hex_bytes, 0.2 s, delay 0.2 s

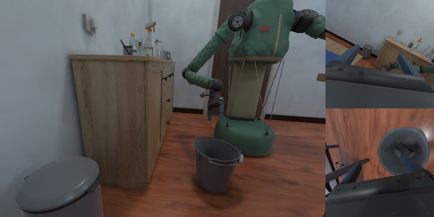R 323 302 840, -11 84 -52, -22 49 84, 110. L 791 -238 598, -100 7 -7, -8 -18 98, 110. Camera 767, 1 29 96, 100 -3 0

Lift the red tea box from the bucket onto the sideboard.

7558599846EC7436A229E8008007FF800800800000
